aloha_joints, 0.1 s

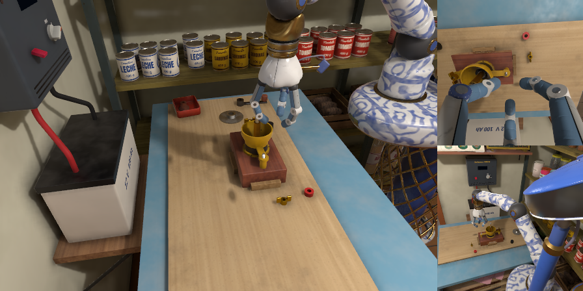R joints -19 41 14 61 -9 79 -25, 570 256 225, 0 0 -100, 55 83 0, 36, tips 0 -26 147, 22 13 146, -23 13 146. Torso joints 554. Base. Camera 771 828 593, -9 -80 -60, -99 14 -5
[-0.336, 0.721, 0.245, 1.061, -0.164, 1.381, -0.434, 0.25, 0.000, -0.026, 0.147, 0.022, 0.013, 0.146, -0.023, 0.013, 0.146, 0.554, 0.000, 0.000, 0.000]

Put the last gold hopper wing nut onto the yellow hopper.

[-0.415, 0.786, 0.215, 1.056, -0.155, 1.309, -0.240, 0.26, 0.000, -0.026, 0.147, 0.022, 0.013, 0.146, -0.024, 0.014, 0.147, 0.554, 0.000, 0.000, 0.000]
